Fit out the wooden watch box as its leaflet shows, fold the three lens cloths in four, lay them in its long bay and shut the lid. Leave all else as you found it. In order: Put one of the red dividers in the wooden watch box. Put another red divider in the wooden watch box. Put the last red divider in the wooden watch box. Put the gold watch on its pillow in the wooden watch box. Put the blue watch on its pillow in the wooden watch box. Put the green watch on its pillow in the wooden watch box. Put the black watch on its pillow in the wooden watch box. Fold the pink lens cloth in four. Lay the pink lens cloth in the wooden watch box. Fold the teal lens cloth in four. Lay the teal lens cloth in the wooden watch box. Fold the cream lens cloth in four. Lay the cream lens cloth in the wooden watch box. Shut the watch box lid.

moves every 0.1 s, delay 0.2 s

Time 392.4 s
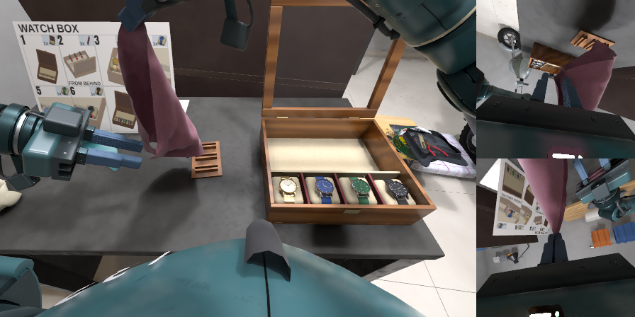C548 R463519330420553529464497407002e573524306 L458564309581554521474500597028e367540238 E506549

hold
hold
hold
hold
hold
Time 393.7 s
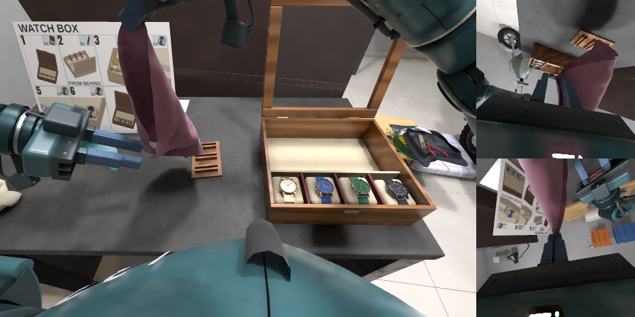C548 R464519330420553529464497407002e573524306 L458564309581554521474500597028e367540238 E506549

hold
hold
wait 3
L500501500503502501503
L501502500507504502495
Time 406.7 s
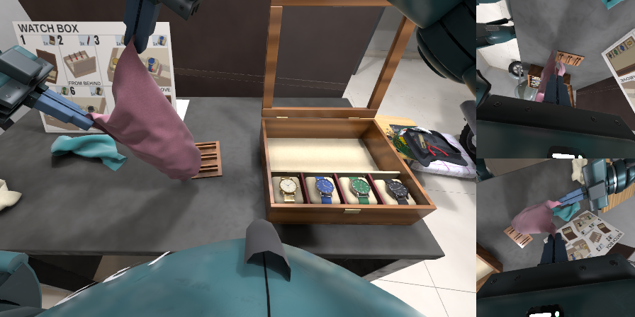C548 R464525327446584508418446516002e558512305 L434555320562578507488500599001e368534251 E506549

R499505499490515497500 L488493503499502506500
R499505499490515496500 L488493503499503506500
R499505498490515496500 L488492502500503505500
R499505498490515497500 L488492502500502505500
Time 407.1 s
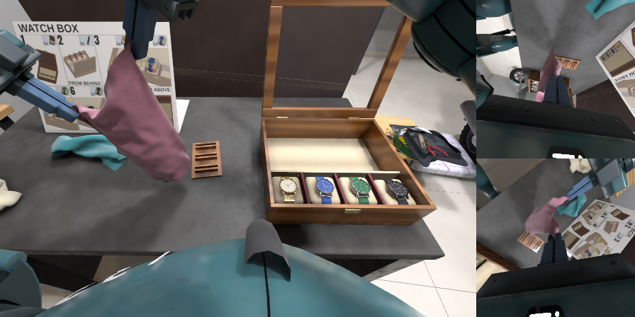C548 R463528326452587507422454542002e556510304 L429552321555583505492500600001e368533254 E506549

R499505499490515497500 L487492503500502506500
R498505499491515497500 L488492503500502506500
R498504499492515496500 L488492502500502506500
R498504499493516496500 L488492502500502506500
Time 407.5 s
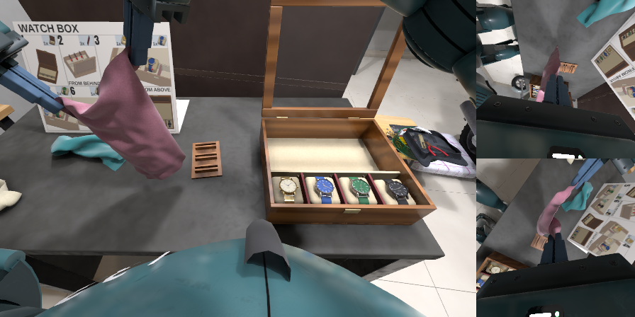C548 R463530326458591503431466564002e552509303 L423549322549587503495499600001e369531257 E506549

R497505499493516496500 L488492503500502506500
R497505500494517496500 L488492502500502506500
R497505499495517496500 L488492502500501506500e502492503
R497505499495517496500 L488491502500501506500
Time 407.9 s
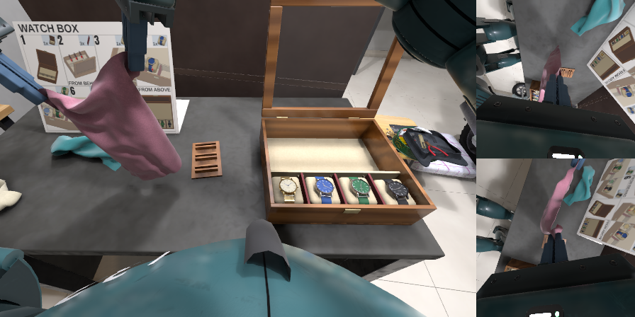C548 R462532325464593502447477582002e548507302 L418545323541591502498499600001e370529260 E506549

R497505499494517496500 L488491502500502507500
R497505499494517496500 L488492502500502507500
R497504500495516496500 L488491502500502506500
R497504499495516496500 L488491502500501506500
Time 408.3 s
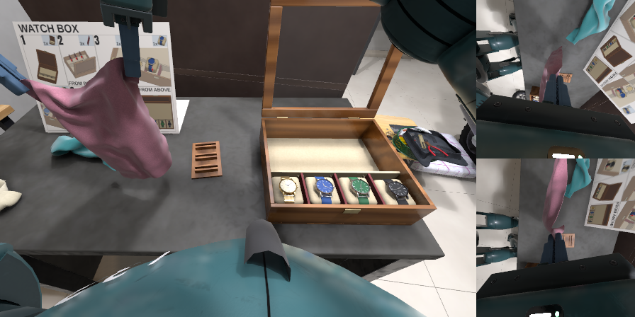C548 R460534325470595503469488594002e544506301 L413541324532595501500499600001e371526262 E506549

R497504499495516496500 L489492502500501506500
R498504499495514496500 L490493501500502505500
R498503499496510497500 L492494501500502504500
R498502499497507498500 L495496501500501503500
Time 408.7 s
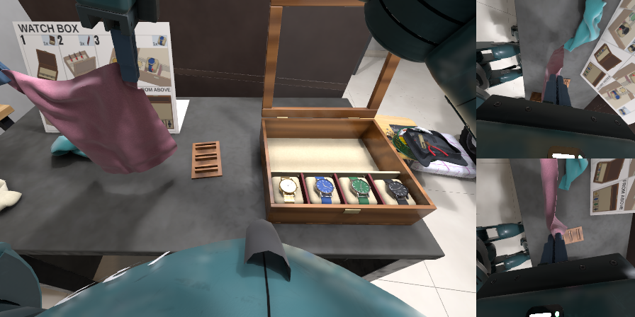C548 R459536325477597501491496600002e539505299 L408538324524597500502499600001e372524264 E506549

R499501500499504499500 L497498501500500502500
hold
hold
hold
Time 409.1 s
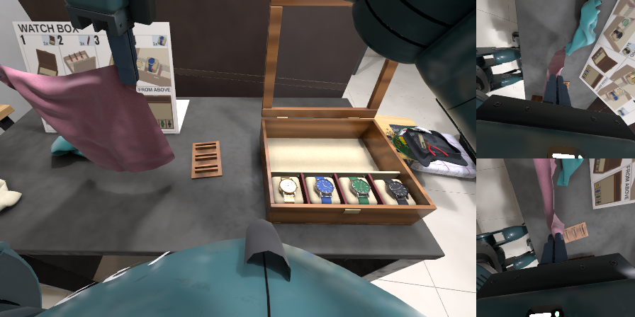C548 R458537325480598500500500600002e536504298 L406536325521598500503499600001e372522265 E506549

hold
hold
hold
hold
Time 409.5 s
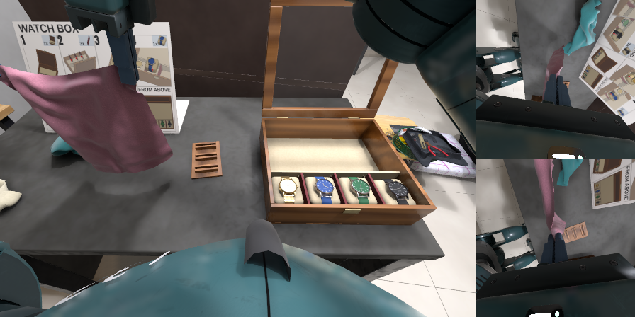C548 R458537325480598500500500600002e536504298 L406536325521598500503499600001e372522265 E506549

hold
hold
hold
hold
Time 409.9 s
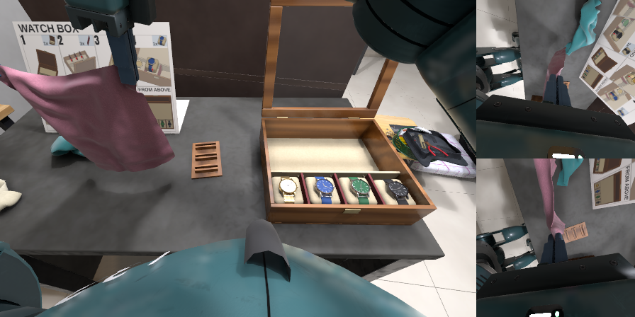C548 R458537325479598500500500600002e536504298 L406536325521598500503499600001e372522265 E506549

hold
hold
hold
hold
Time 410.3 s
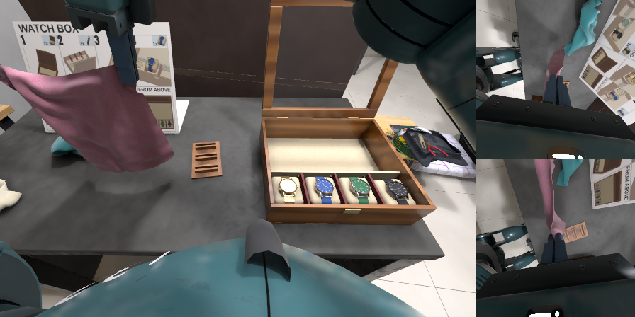C548 R458537325479598500500500600002e536504298 L406536325521598500503499600001e372522265 E506549

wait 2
R501503500 L499503500
R501505499 L499505499
R501508499 L498508499
R502510499 L497510499
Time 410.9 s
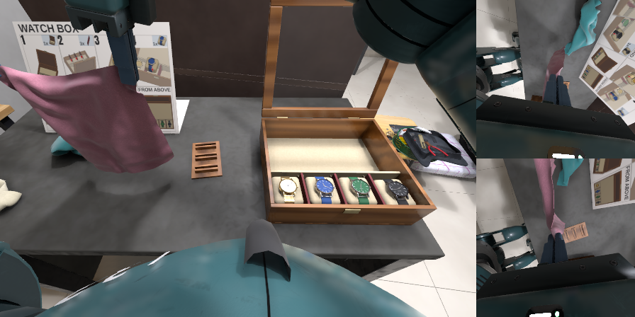C548 R459537325479598500500500600002e536505298 L406537325521598500503499600001e372523265 E506549

R502511499 L497511499
R502510499 L497510499
R501510499 L498510499
R501510500 L498510500
